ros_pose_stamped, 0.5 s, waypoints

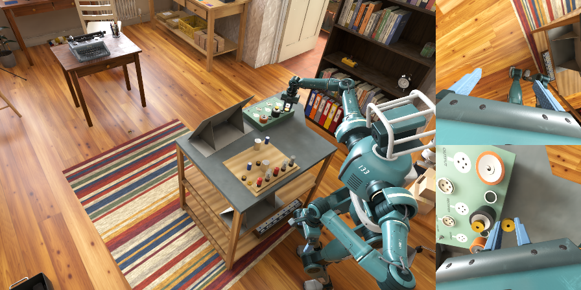R 269 -681 133, 1 1 -100, -92 39 -1, 27. L 367 271 208, 0 0 -100, 0 -100 0, 110. Base. Camera 769 847 1282, -3 -71 -70, -100 -1 5
right_pose: {position: {x: 0.2688, y: -0.6813, z: 0.1327}, orientation: {x: -0.551, y: 0.835, z: 0.001, w: 0.009}}
right_gripper: {position: 0.0267}
left_pose: {position: {x: 0.3666, y: 0.2706, z: 0.2078}, orientation: {x: -1.000, y: 0.001, z: 0.001, w: 0.002}}
left_gripper: {position: 0.1100}
base: {forward: 0.0000, left: 0.0000, turn_left: 0.000}

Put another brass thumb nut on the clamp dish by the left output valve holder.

right_pose: {position: {x: 0.2392, y: -0.7780, z: 0.1399}, orientation: {x: -0.692, y: 0.722, z: -0.002, w: 0.004}}
right_gripper: {position: 0.0214}
left_pose: {position: {x: 0.3665, y: 0.2708, z: 0.2077}, orientation: {x: -1.000, y: 0.001, z: 0.002, w: 0.003}}
base: {forward: 0.0000, left: -0.0001, turn_left: 0.000}
